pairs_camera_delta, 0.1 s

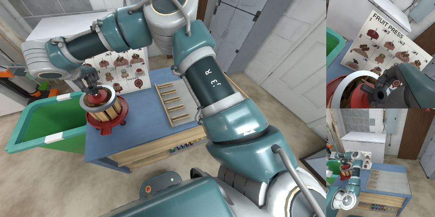R -325 -92 491, 0 56 83, -16 -82 56, 26, tips 17 25 124, 24 65 125, 5 67 125, -10 43 56, -22 42 51. Base. Head -18 55. Camera 591, 0 -57 -82

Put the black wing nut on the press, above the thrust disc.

position x=+0 y=+1 z=+0 rotation rx=-0.1 ry=+0.0 rz=+0.0 grip=+2 thumb thumb_x=+0 thumb_y=+0 thumb_z=+0 index index_x=-1 index_y=+2 index_z=+0 middle middle_x=+0 middle_y=+1 middle_z=+0 ring ring_x=+0 ring_y=-1 ring_z=+0 little little_x=+1 little_y=-1 little_z=+0 | base forward=+0 left=+0 turn_left=+0.0 | head pan=+0.1 tilt=+0.0
